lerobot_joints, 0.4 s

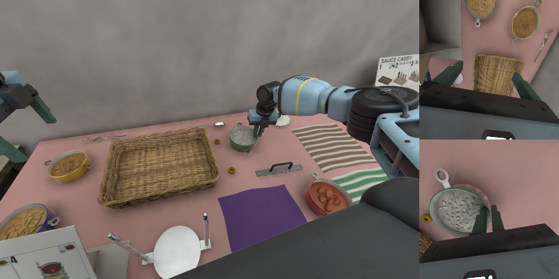R joints 106 41 -107 57 99 -71 31, 606 -397 850, 0 1 -100, -27 -96 -1, 12. L joints 128 43 -92 89 -78 100 -53, 530 261 1112, 0 1 -100, 99 -16 0, 110. Torso joints 451. Base. Head -18 46. Camera 164 -25 1367, 66 -22 -72, -31 -95 0
{"right_j1.pos": 106.2, "right_j2.pos": 40.7, "right_j3.pos": -107.5, "right_j4.pos": 56.9, "right_j5.pos": 98.9, "right_j6.pos": -70.6, "right_j7.pos": 30.8, "right_grip.pos": 11, "left_j1.pos": 127.6, "left_j2.pos": 43.3, "left_j3.pos": -91.6, "left_j4.pos": 89.0, "left_j5.pos": -78.5, "left_j6.pos": 100.1, "left_j7.pos": -52.7, "left_grip.pos": 100, "t1.pos": 451.5, "forward.pos": 0.0, "left.pos": 0.0, "turn_left.pos": 0.0, "pan.pos": -18.1, "tilt.pos": 45.8}

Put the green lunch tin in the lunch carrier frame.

{"right_j1.pos": 106.5, "right_j2.pos": 40.9, "right_j3.pos": -107.4, "right_j4.pos": 57.4, "right_j5.pos": 98.8, "right_j6.pos": -70.8, "right_j7.pos": 31.0, "right_grip.pos": 0, "left_j1.pos": 127.6, "left_j2.pos": 43.3, "left_j3.pos": -91.6, "left_j4.pos": 89.1, "left_j5.pos": -78.5, "left_j6.pos": 100.0, "left_j7.pos": -52.6, "left_grip.pos": 100, "t1.pos": 451.5, "forward.pos": 0.1, "left.pos": 0.0, "turn_left.pos": 0.0, "pan.pos": -18.1, "tilt.pos": 45.8}
